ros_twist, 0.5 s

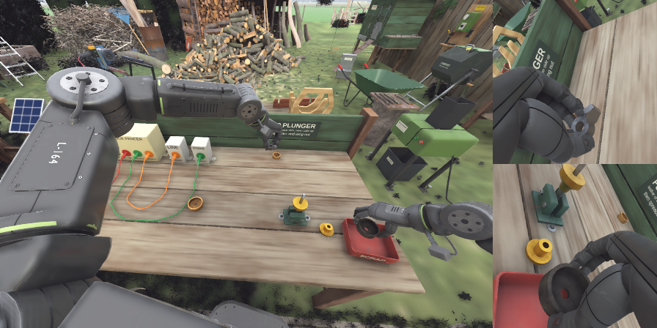R 431 -278 91, 0 0 -100, 54 84 0, 49, tips 13 8 104, 19 70 106, 5 70 105, -9 36 47, -18 36 42. L 590 51 212, 0 0 -100, -77 64 0, 14, tips 13 -24 104, 20 -51 105, 5 -50 105, -9 -36 47, -18 -35 43. Base. Camera 133 19 569, 69 18 -70, 25 -97 0

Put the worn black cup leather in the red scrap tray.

right_twist: {linear: {x: -0.004, y: -0.024, z: -0.012}, angular: {x: 0.00, y: 0.00, z: 0.02}}
right_gripper: {position: 0.034}
right_thumb: {thumb_x: 0.000, thumb_y: 0.000, thumb_z: 0.000}
right_index: {index_x: 0.000, index_y: 0.000, index_z: 0.000}
right_middle: {middle_x: 0.000, middle_y: 0.000, middle_z: 0.000}
right_ring: {ring_x: 0.000, ring_y: 0.000, ring_z: 0.000}
right_little: {little_x: 0.000, little_y: 0.000, little_z: 0.000}
left_twist: {linear: {x: 0.000, y: -0.001, z: 0.000}, angular: {x: 0.00, y: 0.00, z: 0.00}}
left_gripper: {position: 0.000}
left_thumb: {thumb_x: 0.000, thumb_y: 0.000, thumb_z: 0.000}
left_index: {index_x: 0.000, index_y: 0.000, index_z: 0.000}
left_middle: {middle_x: 0.000, middle_y: 0.000, middle_z: 0.000}
left_ring: {ring_x: 0.000, ring_y: 0.000, ring_z: 0.000}
left_little: {little_x: 0.000, little_y: 0.000, little_z: 0.000}
cmd_vel: {linear: {x: 0.000, y: 0.000}, angular: {z: 0.000}}
